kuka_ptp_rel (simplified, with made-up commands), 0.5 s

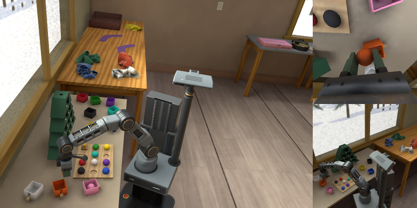R joints 40 30 79 0 71 10, 458 -334 118, 0 0 -100, 77 64 0, 40. Torso joints 393. Base. Camera 1379 351 1261, -83 -22 -51, -32 94 13

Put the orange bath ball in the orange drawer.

PTP_REL {A1 -1.68, A2 7.36, A3 -11.98, A4 -0.02, A5 4.62, A6 1.69}
GRIP(37.3)
